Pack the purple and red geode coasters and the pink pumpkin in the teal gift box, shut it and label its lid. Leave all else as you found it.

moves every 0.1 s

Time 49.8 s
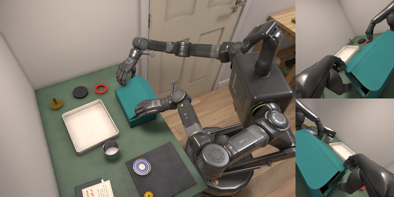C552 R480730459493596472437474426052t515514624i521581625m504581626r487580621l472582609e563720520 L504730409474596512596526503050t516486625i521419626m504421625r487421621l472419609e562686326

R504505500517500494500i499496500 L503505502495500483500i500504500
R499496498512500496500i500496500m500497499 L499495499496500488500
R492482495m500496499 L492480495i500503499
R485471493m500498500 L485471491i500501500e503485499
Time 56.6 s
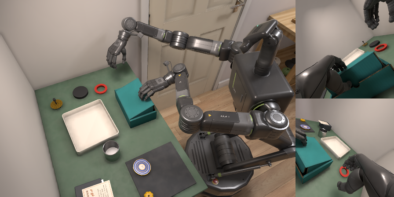C552 R468715479500598481434486426049t515515624i521578625m504579625r487580621l472582609e553698511 L504730436454587480579550535041t515479624i521424625m504423625r487420622l473426609e552696375

L502502499507500484500i500504500r500501500e499497494
L501502499508500483500e499491494
L501502499508500483500t500496499i500504500m500504500l500501500e499488493
L501503499508500484500t500496499m500503500r500501500l500502500e500489493
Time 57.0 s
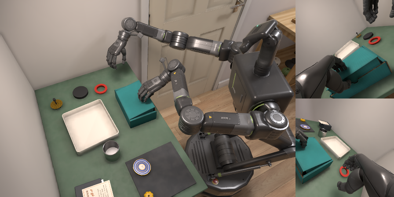C552 R468715479500598481434486426049t515515624i521578625m504579625r487580621l472582609e553698511 L505732436476596489588526539036t515476624i521425625m504424625r488420622l472427609e551693372

L501504499508500484500t500496499i500505499m500503500e500491494
L500503498508500483500t500496500m500503500r500501500l500502500e500496495
L499505498508500483500i500504500r500501500
L499506498507500484500t500501500i500502500l500496500
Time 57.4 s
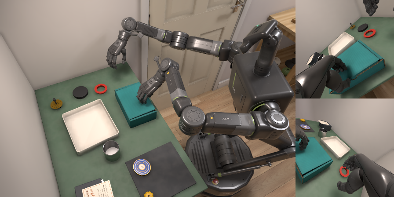C552 R468715479500598481434486426049t515515624i521578625m504579625r487580621l472582609e553698511 L506734436499600499591501541029t515471623i521430625m504426625r488421622l472429609e551691370

L499504499505500490500t500508501i500497501r500505500
L501500499i500496501
hold
L501499499500500500500i501496500m500499500
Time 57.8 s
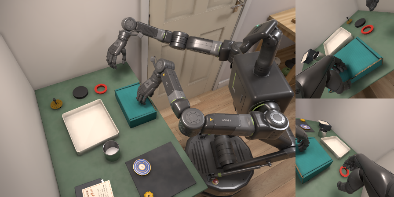C552 R468715479500598481434486426049t515515624i521578625m504579625r487580621l472582609e553698511 L506735436508600504591491541035t515478624i521428625m504427625r488426622l472425609e551693370

hold
hold
L500487496500500501500t500496500i500503500m500504500r500505500l500504500
L499476489499500502500
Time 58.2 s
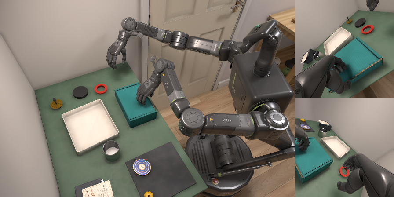C552 R468715479500598481434486426049t515515624i521578625m504579625r487580621l472582609e553698511 L505733436508600504591491541037t515478624i521426625m504427625r488427622l472426609e551692369

L496476472497500506500i500504500m500504500
L494487456496501509500i499500500m499500500e502492462
L491495445496501512500t500492499i500503500m500501500e505496451
L490497443495501512500t500499500i500499500m500499500e508498451
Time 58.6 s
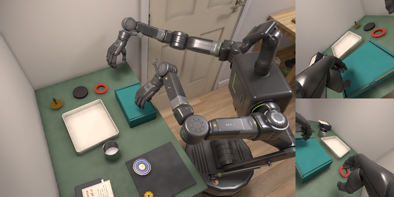C552 R468715479500598481434486426049t515515624i521578625m504579625r487580621l472582609e553698511 L502727421496600499592504540029t515474624i521430625m504430625r488431622l472428609e552689355

L491498443495501512500t500495499i500503500m500502500e511500452
L491499444495501512500t500503500i500501500m500501500e514502452
L491499444495501512500e517502454
L490499443495501512500e520503455
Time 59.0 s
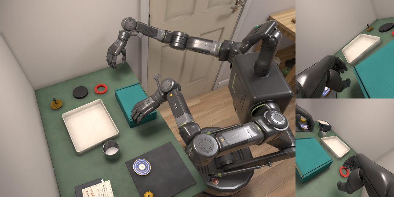C552 R468715479500598481434486426049t515515624i521578625m504579625r487580621l472582609e553699511 L497727400481598493590520538025t515472624i521432625m504432625r488431622l472428609e557689336

L490499443495501512500e523504456
L491500443495501512500e525505458
L491499443495501512500e528506459
L491499444495501512500e528507464
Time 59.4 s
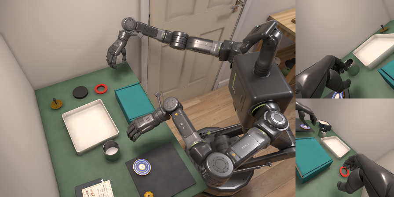C552 R468715479500598481434486426049t515515624i521578625m504579625r487580621l472582609e553698511 L492727377464593487586538535027t515474624i521432625m504432625r488431622l472428609e567690318

L490499444495501512500e530507466
L490499444495501513500e531507469
L490500444495501513500e531508472
L491500444495501512500e530509476
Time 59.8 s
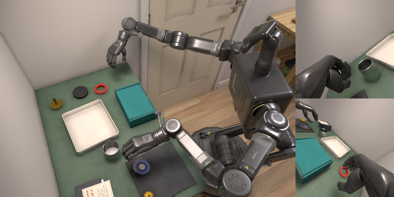C552 R468715479500598481434486426049t515515624i521578625m504579625r487580621l472582609e553698511 L486726351447583481577556529027t515474624i521432625m504432625r488431622l472428609e580693304

L490500443495501512500e530509478
L490499445495501512500e527508482
L491500449495501512500e521508487
L493500456496501510500
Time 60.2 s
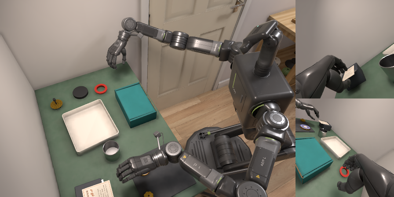C552 R468715479500598481434486426049t515515624i521578625m504579625r487580621l472582609e553698511 L481726328434571477567570524027t515474624i521432625m504432625r488431622l472428609e591696296

L496499473498500506500
L499498490499500503500
hold
hold
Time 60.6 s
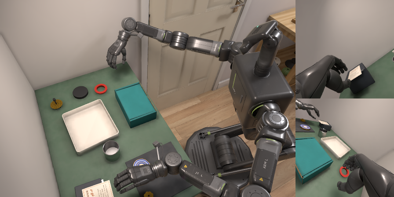C552 R468715479500598481434486426049t515515624i521578625m504579625r487580621l472582609e553698511 L479726321430567475563574522027t515474624i521432625m504432625r488431622l472428609e594698295

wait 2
L501498501
L501497502
hold
L501498502
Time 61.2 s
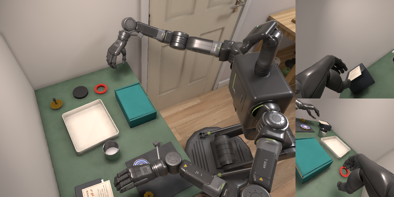C552 R468715479500598481434486426049t515515624i521578625m504579625r487580621l472582609e553698511 L479726321430567475563574522027t515474624i521432625m504432625r488431622l472428609e594698295

hold
hold
hold
L495505498
L489512496
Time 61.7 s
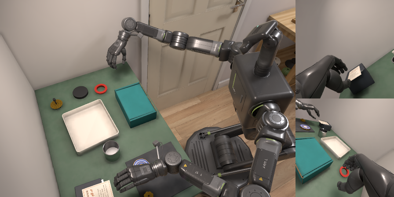C552 R468715479500598481434486426049t515515624i521578625m504579625r487580621l472582609e553698511 L479727321430567475563574522027t515474624i521432625m504432625r488431622l472428609e593698295

L485517494
L484518494
L484514494
L485510495
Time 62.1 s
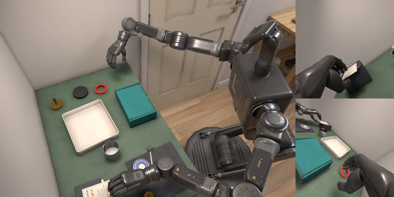C552 R468715479500598481434486426049t515515624i521578625m504579625r487580621l472582609e553698511 L473733319430567475563574522027t515474624i521432625m504432625r488431622l472428609e589701298

L486504495e488501508
L487502496
L493499497
L498498499
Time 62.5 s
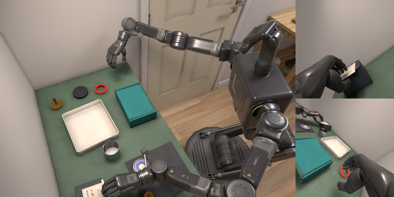C552 R468715479500598481434486426049t515515624i521578625m504579625r487580621l472582609e553698511 L466736317430567475563574522027t515474624i521432625m504432625r488431622l472428609e585702301

hold
hold
hold
Lt500496500i500504500m500504500r500505500l500505500
hold
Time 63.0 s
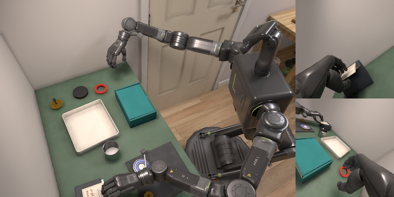C552 R468715479500598481434486426049t515515624i521578625m504579625r487580621l472582609e553698511 L466736317430567475563574522026t515473624i521433625m504432625r488432622l472430609e585702301

Li500504500m500504500r500505500l500505500
Lt500497500i500504500m500504500r500505500l500506500
Lt500497500i500504500m500504500r500505500l500506500
Li500504500m500504500r500505500l500506500
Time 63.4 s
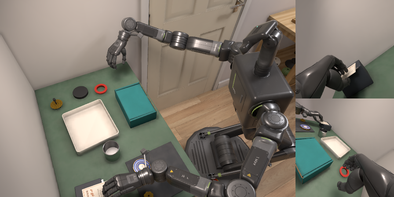C552 R468715479500598481434486426049t515515624i521578625m504579625r487580621l472582609e553698511 L466736317430567475563574522017t515469624i521438625m504437625r488438622l472437609e585702301

Lt500497500i500504500m500504500r500505500l500506500
Lt500497500i500504500m500504500r500505500l500506500
Lt500497500i500505500m500504500r500506500l501506500
Lt499497500i500505500m500505500r500505500
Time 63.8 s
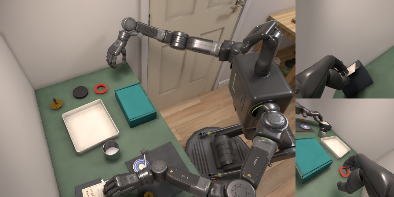C552 R468715479500598481434486426049t515515624i521578625m504579625r487580621l472582609e553698511 L466736317430567475563574522008t516466624i521443625m504442625r488445622l472444610e585702301

Lt499496500i500505500m500502500
Li500499500m500499500r500501499
Lt500497499i500502499m500502499r500502499l500502500
Lt501494498i499505498m500503499
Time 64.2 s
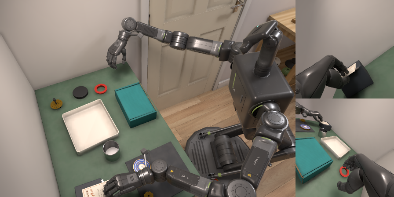C552 R468715479500598481434486426049t515515624i521578625m504579625r487580621l472582609e553698511 L467735317430567475563574522006t515465625i521444626m504444625r487447622l473448610e585702301

L501496500t501494498i499507498
L503490501t501493498
L506482502r501502499
L509473504m500502499r501503499l500501500
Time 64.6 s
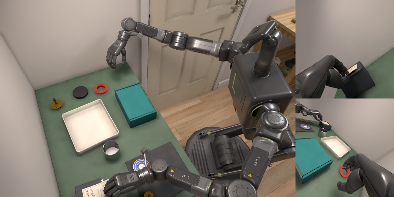C552 R467715478500598481434486426049t515515624i521578625m504579625r487580621l472582609e553698511 L467732317430567475563574522000t516461623i520448625m504446625r487449621l473449610e586700300

L513466505r500501500
L514462505e508483494
L515462509
L516462516t500498499
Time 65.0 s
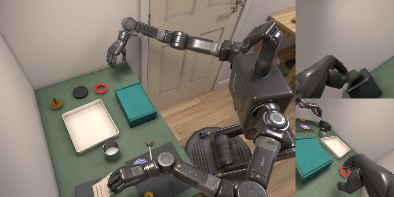C552 R468715479500598481434486426049t515515624i521578625m504579625r487580621l472582609e553698511 L472718319430567475563575522000t516460623i520448625m504447625r488450621l473450610e590694297

L516469528
L513481541500499500500r500501500
L509492551e477495515
L507498556500499500500e471496520
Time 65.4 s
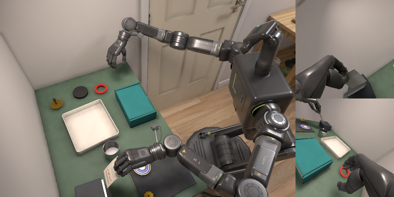C552 R468715479500598481434486426049t515515624i521578625m504579625r487580621l472582609e553698511 L478710334430567475563574523000t516461623i520448625m504447624r488451621l473450610e587692299

L507498556500498500500e468497524
L507500556t499497500e467500527
L507499557500499500500e466499532
L507499556500499500500e467500534
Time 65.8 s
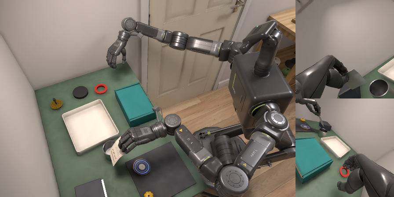C552 R468715479500598481434486426049t515515624i521578625m504579625r487580621l472582609e553698511 L480710357431567474563574524000t515461623i520448625m504447624r488451621l473450610e574691310

L508498556500499500500t500497499i500503499m500502500e468500537
L508499556500499500500l500501500e469501541
L507499555500499500500e472500542
L507500554500499500500t500496499e474501546
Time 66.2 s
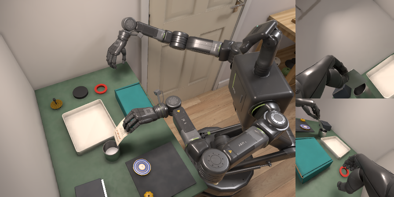C552 R468715479500598481434486426049t515515624i521578625m504579625r487580621l472582609e553698511 L483710380431567472562574525000t515461624i520449625m504447625r488451621l473451610e562691326

L507499554500499500500e476502548
L507498555500499500500m500502499e479502551
L507499555500499500500e482502552
L508498555500499500500e486501553
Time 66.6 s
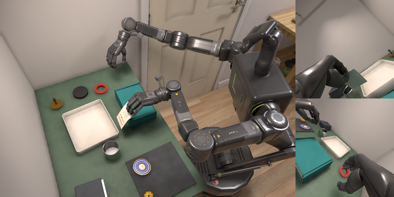C552 R468715479500598481434486426049t515515624i521578625m504579625r487580621l472582609e553698511 L486710402432567471562574526000t515461624i521448625m504448625r488451621l473451610e554691346

L508499554500499500500e489503555
L507498554500499500500e493502555
L507500551500499500500e497503554
L507499547e500502549
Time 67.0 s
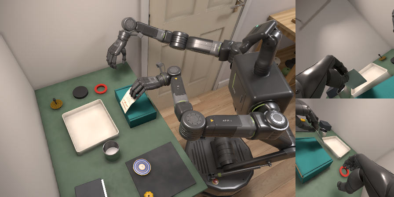C552 R468715479500598481434486426049t515515624i521578625m504579625r487580621l472582609e553698511 L489710422432567470562574527000t515461624i521448625m504448625r488451621l473451610e551692368

L506499534e502502536
L503499516
L501498502
hold
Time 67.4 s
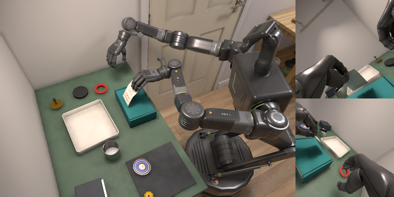C552 R468715479500598481434486426049t515515624i521578625m504579625r487580621l472582609e553698511 L490710434432567470561574527000t515461624i521448625m504448625r488451621l473451610e552692377

hold
hold
hold
L501499498
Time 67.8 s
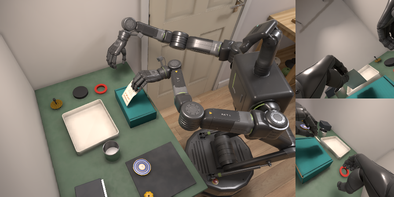C552 R468715479500598481434486426049t515515624i521578625m504579625r487580621l472582609e553698511 L490710434432567470561574527000t515461624i521448625m504448625r488451621l473451610e552692377

L501499497500499500500
hold
hold
hold
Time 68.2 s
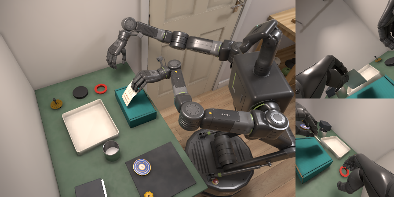C552 R468715479500598481434486426049t515515624i521578625m504579625r487580621l472582609e553698511 L490710433433567469561574527000t515461624i521448625m504448625r488451621l473451610e552692377

L504508500
L506519501
L508524502501500498500
L509522503503500495500
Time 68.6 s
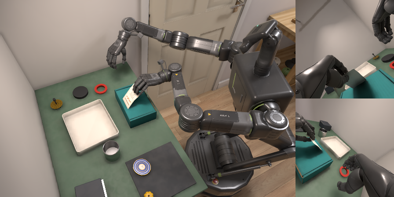C552 R468715479500598481434486426049t515515624i521578625m504579625r487580621l472582609e553698511 L492718434434569470563573528000t515461624i521448625m504448625r488451621l473451610e552696377

L510520503504500492500
L509518503505500490500e501509502
L507517502507500487500e500507500
L505514501508500484500
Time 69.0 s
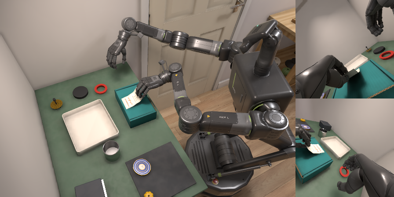C552 R468715479500598481434486426049t515515624i521578625m504579625r487580621l472582609e553698511 L496726436446581476573559533000t515461624i521448625m504448625r488451621l473451610e552700378

L504512500507500484500
L503508500506500488500e500500499
L502505500503500493500e500497500
hold
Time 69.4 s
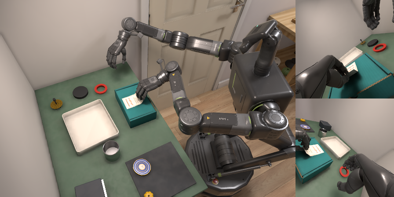C552 R468715479500598481434486426049t515515624i521578625m504579625r487580621l472582609e553698511 L497730437458589481581546537000t515461624i521448625m504448625r488451621l473451610e552701377

hold
hold
L497500497504500493500t500497499i500502500e499491497
L494501495507500486500t500499500i500501500m500501500e498483494
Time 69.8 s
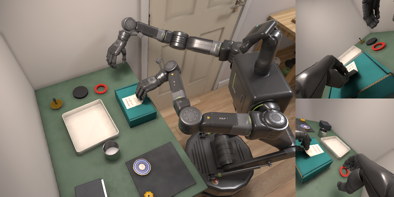C552 R468715479500598481434486426049t515515624i521578625m504579625r487580621l472582609e553698511 L496731436465592484584539538000t515461624i521448625m504448625r488451621l473451610e552700376

L491500494509500482500t500501500i500499500m500499500r500499500e498478493
L492502494509500481500t500501500m500498500r500498500l500498500e499479495
L491503494509500481500t500503500i500498500m500497500r500497500l500497500e500481496
L491504494509500482500t500505501i500497500m500497500r500497500l500496500e500488499
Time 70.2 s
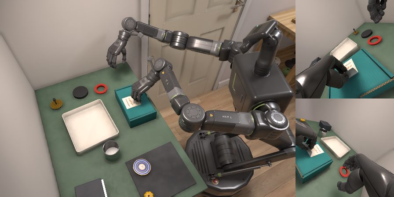C552 R468714479500598481434486426049t515515624i521578625m504579625r487580621l472582609e553698511 L494731435487599494590514541000t515460623i521446625m504446625r488449621l473449609e551691374

L491505494508500482500t500510501i500491500m500493500r500493500l500494500e501495500
L493506495508500483500t500519502i500487500m500488500r500487500l499485500e500495504
L497508498505500489500t500528501i500486500m500485500r500484500l500479500e501497503
L503508500502501495500t500536500i500483500m500484500r500483500l500479500
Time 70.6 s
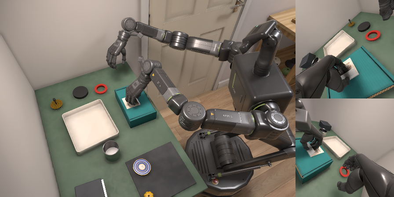C552 R468715479500598481434486426049t515515624i521578625m504579625r487580621l472582609e553698511 L491733434509600505590490542024t515470622i521431625m504431625r488433621l472430610e551688374

L507508502t500540499i500482500m500483500r500482500l499481500
L506507501t501540496i500482500m500482500r500480500l501484499
L505503501500500500500t499536493i501473501m501483502r500484501l501486498
L506502501t500535490i501465499m501474501r500482500l501488496
